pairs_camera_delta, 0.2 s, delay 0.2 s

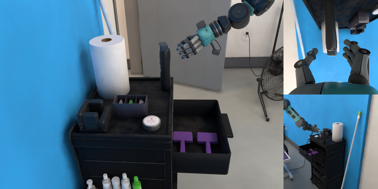R 152 -176 951, -85 44 30, -3 52 -85, 63, tips 0 -40 122, 19 38 123, 0 38 123, -19 38 123. Camera 1380, -7 -85 -52

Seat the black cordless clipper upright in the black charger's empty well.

position x=-51 y=+25 z=+19 grip=-13 thumb thumb_x=+0 thumb_y=+8 thumb_z=+0 index index_x=+0 index_y=-7 index_z=+0 middle middle_x=+0 middle_y=-7 middle_z=+0 ring ring_x=+0 ring_y=-7 ring_z=+0
